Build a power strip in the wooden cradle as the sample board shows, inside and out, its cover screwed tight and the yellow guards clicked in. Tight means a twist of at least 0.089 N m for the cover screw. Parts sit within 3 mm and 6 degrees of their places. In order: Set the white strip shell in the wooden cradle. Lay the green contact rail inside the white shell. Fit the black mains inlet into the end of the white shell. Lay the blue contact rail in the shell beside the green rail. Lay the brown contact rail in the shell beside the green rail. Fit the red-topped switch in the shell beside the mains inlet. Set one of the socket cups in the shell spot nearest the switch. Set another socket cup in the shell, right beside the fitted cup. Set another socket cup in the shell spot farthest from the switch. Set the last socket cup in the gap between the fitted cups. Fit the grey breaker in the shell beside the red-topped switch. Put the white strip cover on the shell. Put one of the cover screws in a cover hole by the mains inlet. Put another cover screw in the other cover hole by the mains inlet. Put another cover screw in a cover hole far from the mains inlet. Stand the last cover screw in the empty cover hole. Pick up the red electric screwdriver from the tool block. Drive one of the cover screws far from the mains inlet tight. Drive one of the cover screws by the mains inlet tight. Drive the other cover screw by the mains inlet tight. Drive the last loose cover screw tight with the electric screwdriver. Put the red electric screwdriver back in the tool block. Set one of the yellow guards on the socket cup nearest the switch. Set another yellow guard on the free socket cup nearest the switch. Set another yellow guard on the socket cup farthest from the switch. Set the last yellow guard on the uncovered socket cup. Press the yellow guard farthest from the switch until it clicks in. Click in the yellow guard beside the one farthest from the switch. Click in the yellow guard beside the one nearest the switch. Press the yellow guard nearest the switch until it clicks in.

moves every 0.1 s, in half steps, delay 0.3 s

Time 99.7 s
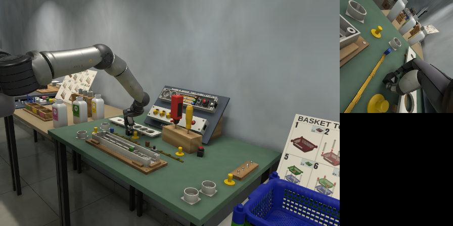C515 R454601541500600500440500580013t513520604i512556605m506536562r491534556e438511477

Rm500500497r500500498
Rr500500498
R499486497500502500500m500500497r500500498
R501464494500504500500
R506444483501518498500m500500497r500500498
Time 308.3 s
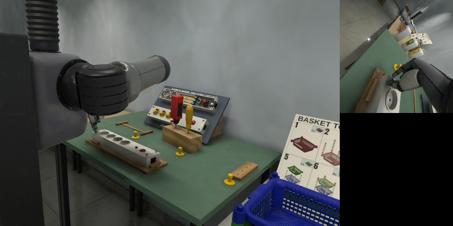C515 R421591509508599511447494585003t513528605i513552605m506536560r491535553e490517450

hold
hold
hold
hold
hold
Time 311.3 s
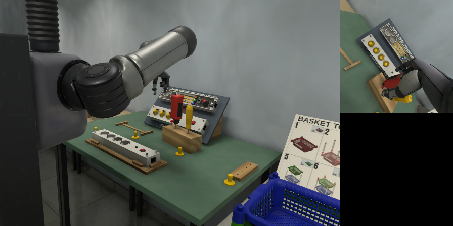C515 R494547522502600499563500578039t512504605i513574605m506536562r491534555e507496433

hold
hold
hold
hold
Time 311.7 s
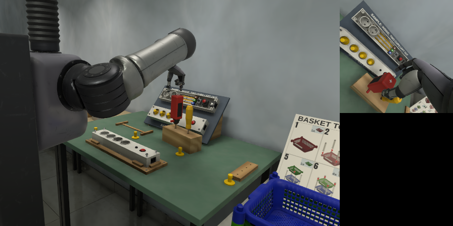C515 R509544524500600500577500564039t512504605i513574605m506536562r491534555e507497434

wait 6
R496496500
hold
hold
hold
R496498498
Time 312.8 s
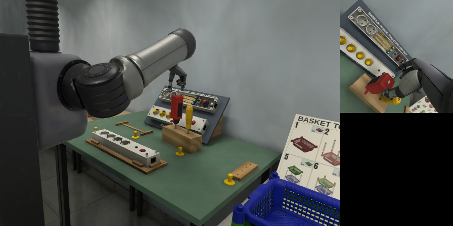C515 R510544524500600500577500564039t512504605i513574605m506536562r491534555e507497434

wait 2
Ri500501500m500500501
Rt500497500i501505500m499501510r500499504
Rt500491500i503510500m498508527r500501521
Rt500488499i504512499m498532539r498523542
Rt500489498i504510499m499551532r498546542
Rm500539516r497554525
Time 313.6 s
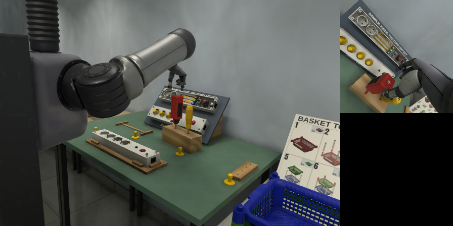C515 R509544524500600500577500564040t512503605i513576605m505536565r491533556e506497434

Rm500524502r500534506
Rm500511499r500518498
Rm500507500
hold
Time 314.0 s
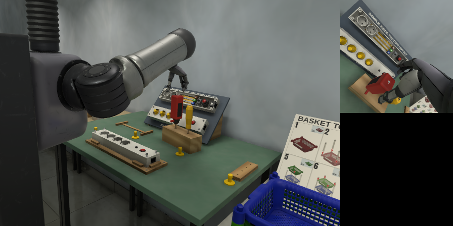C515 R509544524500600500577500564081t512491603i517589604m503579606r489572604e507497434

hold
hold
hold
hold
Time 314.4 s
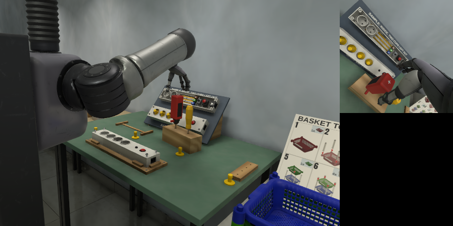C515 R509544524500600500577500564081t512490603i518588605m503590605r489590602e507497434

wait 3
R499520497
R499544497
R499566497
R499574497t500509502i500496501m500496500r500495500e511530505
R498566499501500498500t500510502i500495501m500495500r500494500e511532505
R498552499t500509501i500496500m500495500r500494500e507524503
R496530498t500505500i500500499m500495500r500494500
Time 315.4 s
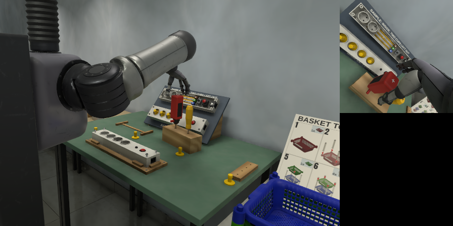C515 R509550524500600500577500564081t512490603i518588605m503590605r489590602e507499435

Rt500504500i500502499m500495500r500494500
Rt500505500i500503498m500495500r500494500
Rt500506500i500503498m500495500r500494500
Rt500505500i500503498m500495500r500494500
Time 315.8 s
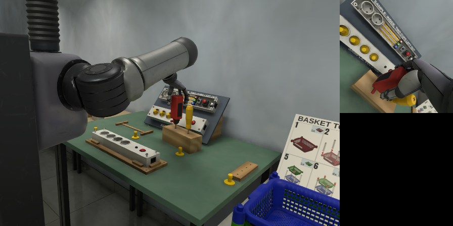C515 R510560524501600500577499564069t512500605i517580607m503584605r489582602e509503435

Rt500505500i500508498m500495500r500494500
Rt500504500m500495500r500494500
Rt500504500m500495500r500494500
R498498499t500504500m500495500r500495500
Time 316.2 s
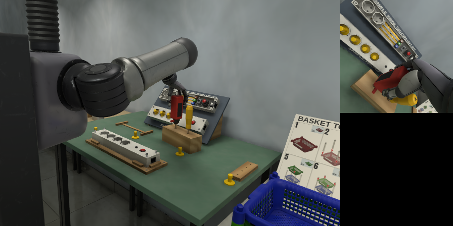C515 R509560524501600500577499564061t512505605i517579607m504579605r489576602e509503435

Rt500504500m500495500r500495500
Rt500504500m500495500r500495500
Rt500503500m500495500r500501500
Rt500503500m500495500
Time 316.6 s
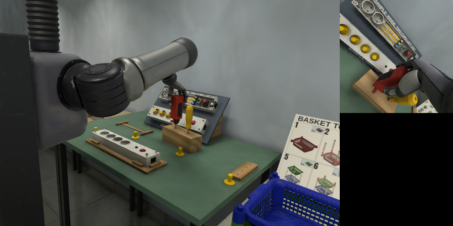C515 R509560524501600500577499564057t512510605i517587605m504572605r489568602e509503435

Rt500498500m500495500
Rt500502500i500498501m500499500r500505500
Rt501512498i500493502m500497499
Rt502521495i500488502m500495498
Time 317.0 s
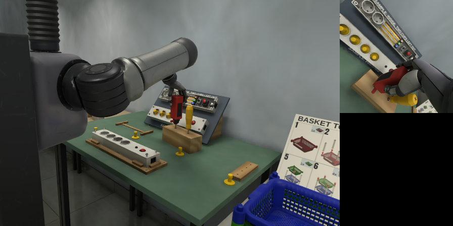C515 R509560524501600500577499564051t513513605i517587605m504566605r489567602e509503435

Rt502522495i500487503m500492498r500499500
Rt501520495i500489501m500487497r501496500
Ri500494500m500485496
Rt500520495i500497500r500496500
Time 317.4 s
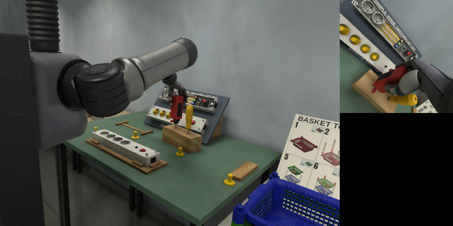C515 R509560524501600500577499564044t513518604i517580607m503567606r489571602e509503435

Rt500521494m501485496r500497500
Ri500501500r500498500
R498492499i500499500r500501500
R498480499
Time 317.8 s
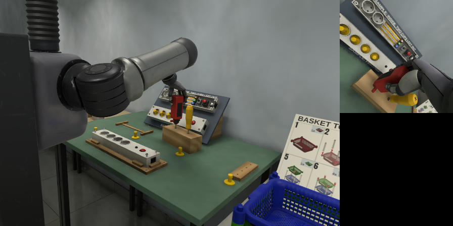C515 R509560524501600500577499564038t514519604i517572607m503567605r490568602e509503435

R498462499
R496442498t499520494r500498500
R496426498
R496418498
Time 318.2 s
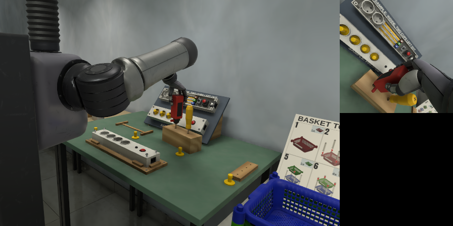C515 R510559524501600500577500564039t514519604i517573607m503567606r490568602e508503435

R498418499
R498422499e492478494
R496432498
R496446498
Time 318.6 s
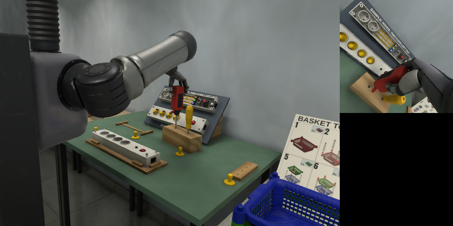C515 R509548524501600500577500563039t514519604i517573607m503567606r490567602e507498434

R496464498
R498478499t498520494r500499500
hold
hold
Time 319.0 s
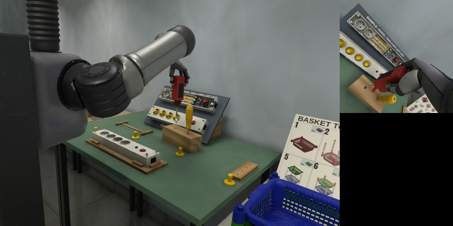C515 R509538524501600500577499564039t514519604i517573607m503567606r490567602e506495434

hold
hold
B495506500
B487516501
B478526501
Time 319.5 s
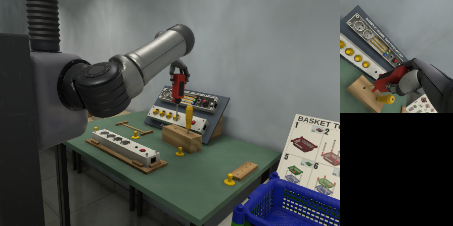C515 R510536524501600500577499564039t513519604i517573607m503567606r490568602e505494434

B471535501
R489494495 B465541501
B462545501
Rt498519494 B462545501
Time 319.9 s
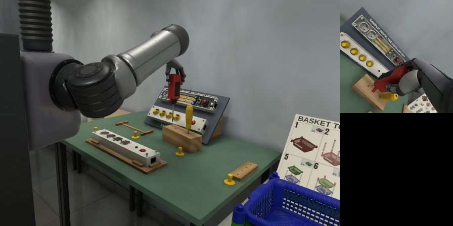C515 R502537523500600500577500564039t513519604i517573607m503567606r490568602e497494432

B464543502
B468537502
B475530501
B483520500
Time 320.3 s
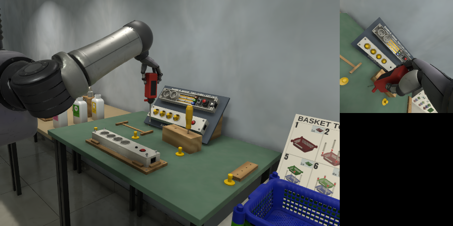C515 R476536517501600500577499564039t513519604i517573607m503567606r490568602e473494427

B492510500
hold
hold
hold
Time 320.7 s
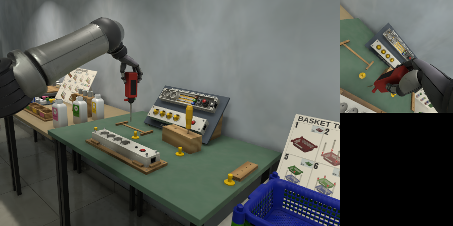C515 R457536513501600500577499564039t512519604i517573607m503567606r490568602e455494423

hold
hold
hold
hold
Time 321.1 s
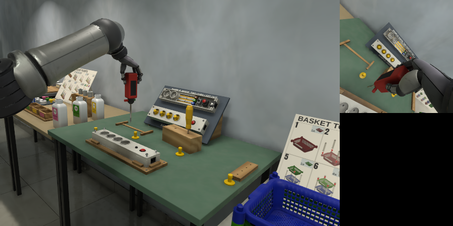C515 R459537513501600500577499564039t512519604i517573607m503567606r490568602e455494423

R474486504
R446478508
R405476516
R378486521498500499500
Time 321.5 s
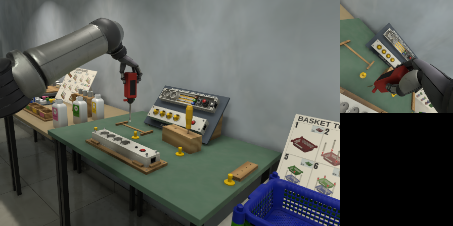C515 R458537513501600500577499564039t512519604i517573607m503567606r490568602e455494423

R366512525e428508546
R373536523497500501500
R407554517
R444556507
